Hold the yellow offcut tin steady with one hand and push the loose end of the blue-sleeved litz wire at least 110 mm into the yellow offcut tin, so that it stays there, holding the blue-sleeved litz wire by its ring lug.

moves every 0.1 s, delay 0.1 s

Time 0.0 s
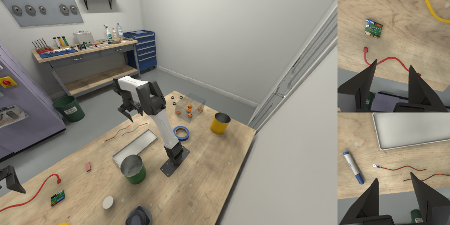C543 R447638379502600498431499427075 L346639271502600499432501427075

hold
R503499501500501500500
R509497502500503500497
R519494505500506500500
R531491508500509500497
R542489509501512501500
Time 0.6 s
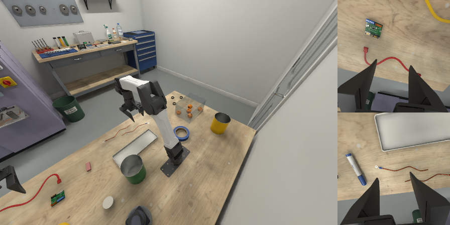C543 R451637380502600497429499430072 L346639271502600499432501427075

R551488509501515501496
R556487508500516501500
R557488507500517501497
R557489505501516501500
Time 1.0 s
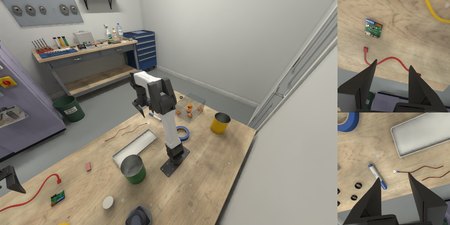C543 R469633384501600498417500445065 L346639271502600499432501427075

R558490503502516501497
R559491502502517501500
R558493500503517501496
R557493498504517501500
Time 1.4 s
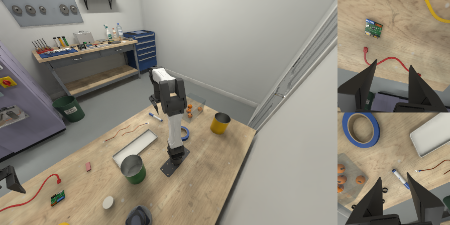C543 R492629387500600501406500465059 L346639271502600499432501427075

R557493494504517501497
R557493492505517500500
R559495491506518500497
R558494492507517499500
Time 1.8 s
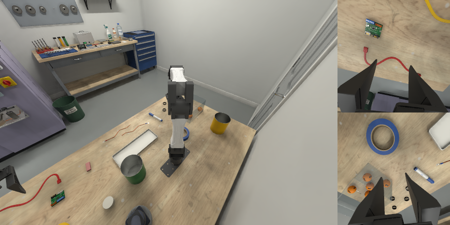C543 R515626386501600506401501488052 L346639271502600499432501427075

R559493492507517498497
R559492489508517498500
R559490485508517497500
R558489483509516496500
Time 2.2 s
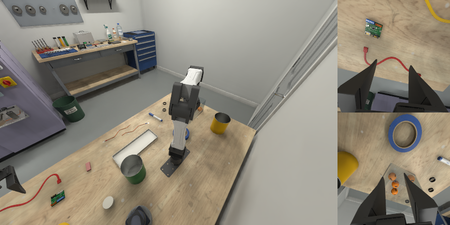C543 R539624383505599515401503512046 L346639271502600499432501427075

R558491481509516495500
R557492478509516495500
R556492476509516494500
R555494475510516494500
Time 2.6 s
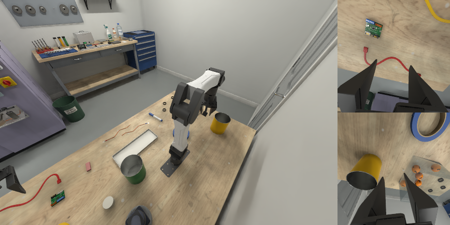C543 R562622375515596523406506535046 L346639271502600499432501427075

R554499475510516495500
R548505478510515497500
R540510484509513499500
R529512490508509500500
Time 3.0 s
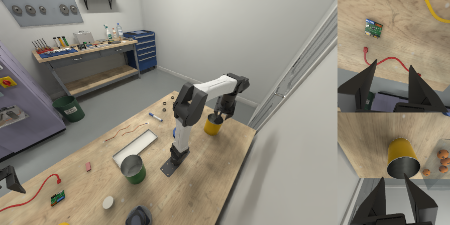C543 R582621366527591532417506555046 L346639271502600499432501427075

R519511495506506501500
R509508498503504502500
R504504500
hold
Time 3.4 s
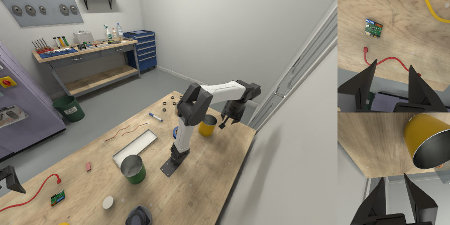C543 R591624363530588536422501563046 L346639271502600499432501427075

R501501501
hold
R498501499501500500500
R492501498501499500500
R480501496500497501500
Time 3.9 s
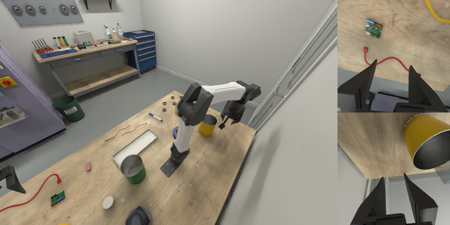C543 R590625363529588537422500563046 L346639271502600499432501427075

R469500493500495501500
R462499493500493501500
R459500495500492500500
R466500496500493499500
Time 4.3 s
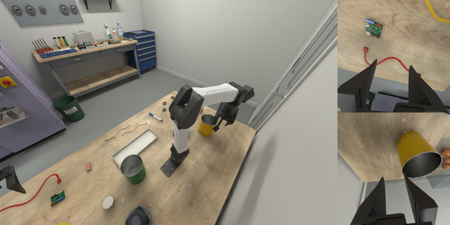C543 R578625361526589538418499557046 L346639271502600499432501427075

R475501497501495499500
R487500498
hold
R497500500500499500500
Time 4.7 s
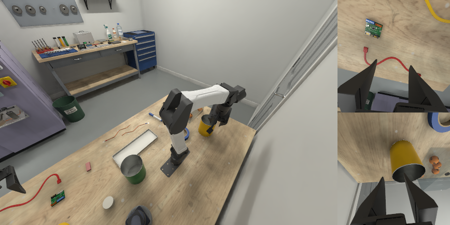C543 R570625360525588540415500553046 L346639271502600499432501427075

hold
R498500500500499500497
R499501501500499500497
R501502503
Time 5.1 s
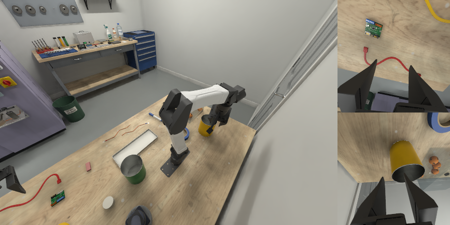C543 R570625360525588540415500553043 L346639271502600499432501427075

R506505505499499499500
R510510509499500499495
R513514512499500498500
R514517514499500498496
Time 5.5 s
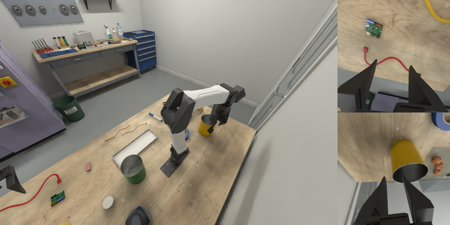C543 R573627362526588539415502552038 L346639271502600499432501427075

R513519513
R510520511499500499497
R507519508
R504516507
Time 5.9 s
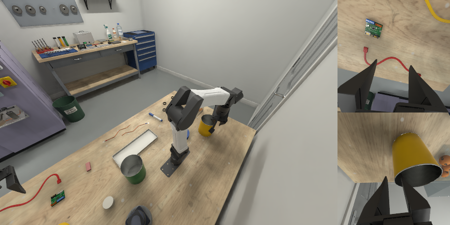C543 R578634367528588539415504552031 L346639271502600499432501427075

R503513506
R502509504
R501506502
hold
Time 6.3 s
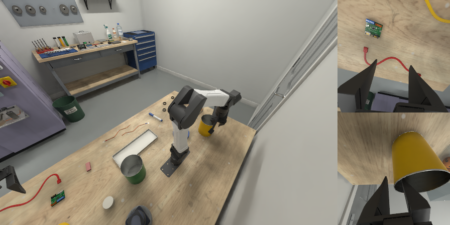C543 R579638369528588539415504552031 L346639271502600499432501427075

hold
R500502500499500501469
hold
hold
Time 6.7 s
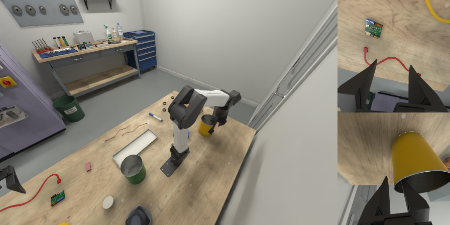C543 R579638369527588539414504552017 L346639271502600499432501427075

hold
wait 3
R501497500
R501493500
R497486500
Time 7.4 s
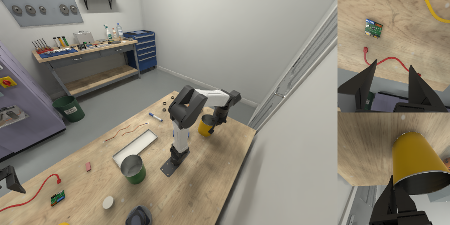C543 R579638369527588538415504552002 L346639271502600499432501427075

R492479498500498499500
R480475493501496499500
R468473489501493499500
R455477488501490499500
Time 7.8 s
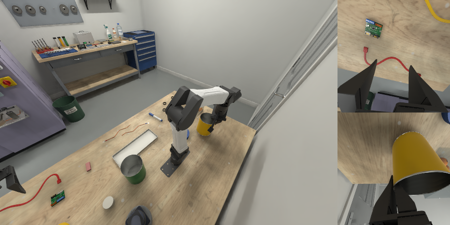C543 R573631367525589538413504549002 L346639271502600499432501427075

R445486489501488499500
R439495494501488500500
R438500502500487501500
R439501510500487501500
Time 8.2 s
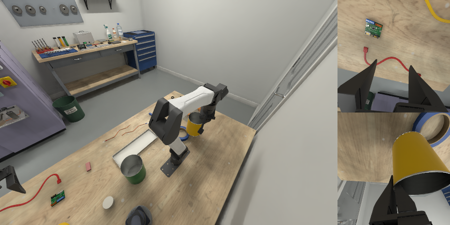C543 R552626363520588543406505535002 L346639271502600499432501427075

R441500516500488500500
R442500518501489500500
R441500518501489500500
R441499513500489500500
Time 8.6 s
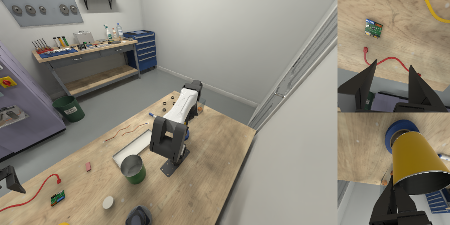C543 R529627370512588545402504518002 L346639271502600499432501427075

R439497509501488500500
R439496501501487500500
R439496492501487500500
R439496485501488500500
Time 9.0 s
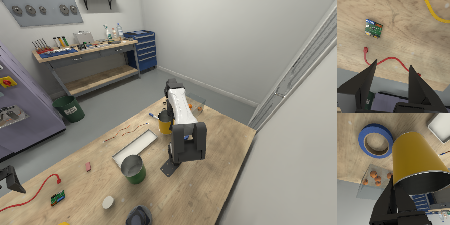C543 R505627372505589546400505501002 L346639271502600499432501427075

R441496481501488500500
R443496477501488500500
R445497472501487500500
R447498468501487501500
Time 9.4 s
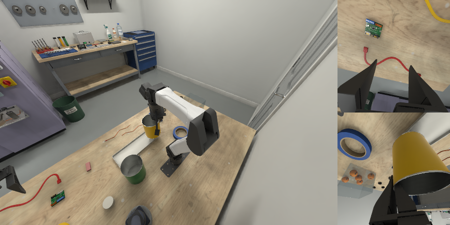C543 R482626363497588547401505485002 L346639271502600499432501427075

R448498465501487501500
R447498463500487500500
R447498462500487500500
R451499462501488501500
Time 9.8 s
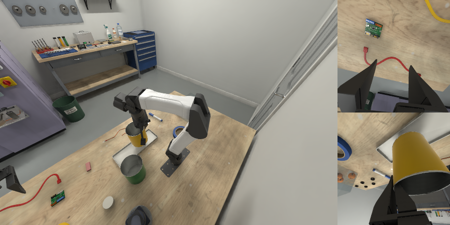C543 R461627349489589545406505467002 L346639271502600499432501427075

R453499461501488501500
R454498460501488500500
R454496457500487500500
R455498455500487501500
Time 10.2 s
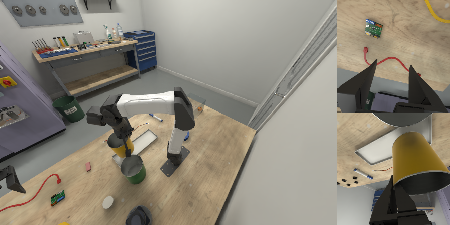C543 R442627334481588543412505452002 L346639271502600499432501427075

R456501457500488501500
R458506459501489500500
R463510464501490500500
R472514472500492501500
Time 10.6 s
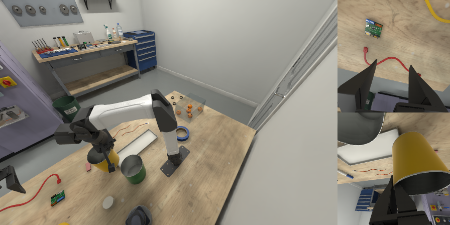C543 R426629317475588539422505438002 L346639271502600499432501427075

R481517482500495502500
R488518490
R494518496500499501500
R497515499
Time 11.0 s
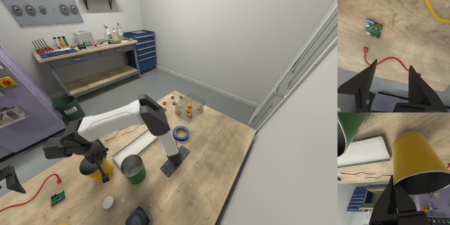C543 R419635311472588538425504434002 L346639271502600499432501427075

R498511499
R497507499
hold
hold
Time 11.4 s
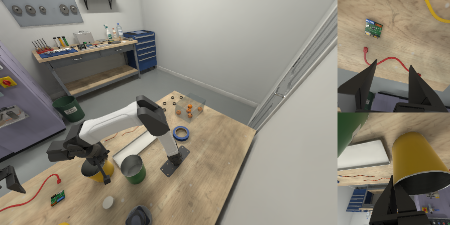C543 R419639311472588538425505434002 L346639271502600499432501427075

R498501499500500501518
R498500500500500501528
R498499500
R498498499
R499494498
R501488495
R504479494
R508472495500502501500
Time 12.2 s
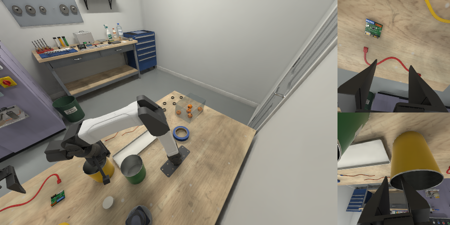C543 R420636310472588538425505434030 L346639271502600499432501427075

R509471500499505501500
R509475510497509501500
R508485520496513501500
R508495530495518501500
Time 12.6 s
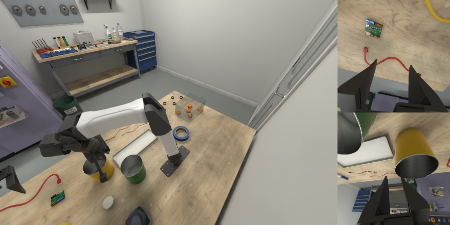C543 R423627312475589538420503440030 L346639271502600499432501427075

R507502536495520501500
R508506536494520500500
R509508536494521500500
R509509535494521501497
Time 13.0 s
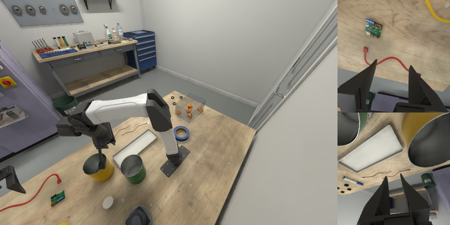C543 R426629325485592537407500463030 L346639271502600499432501427075

R509510535494521501500 L503499501501501500500
R510510535494521501500 L507498504503503501495
R511510536494521501500 L514496507506506502500
R512510536495521501500 L521493512509509504495
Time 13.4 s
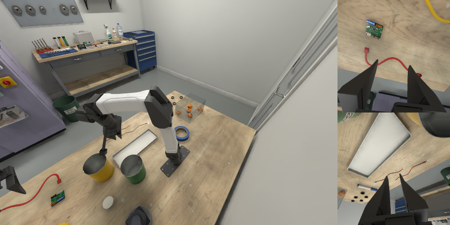C543 R430633340494594533400497491027 L348639272501600502430502428070

R512509535495521502500 L526490516511511505500
R512509535495521502500 L529490518513513506494
R513509536495521502500 L531491518514514506500
R515510537495521502500 L533491517514514506495
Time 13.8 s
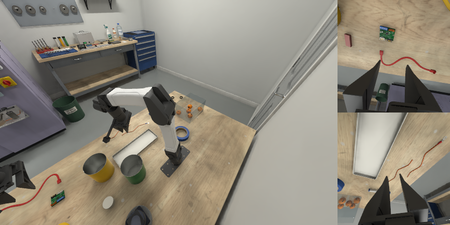C543 R434636354501596527402495519027 L358636278496598517420507441059

R516512537495521502500 L534491517514514506500
R517514536495521502500 L535491516514513505495
R517515534495521502500 L535491515514513505500
R517515534495521502500 L535491513514514505497
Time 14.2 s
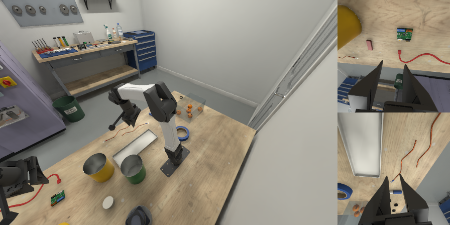C543 R441640369504598521411494546027 L371633284493593536410510458049

R517514532495521503500 L535491510514514504500
R518514530495521503500 L535491507514514504500
R519515529495521503500 L536491506514514504500
R520516527495521503500 L536493505515514504500
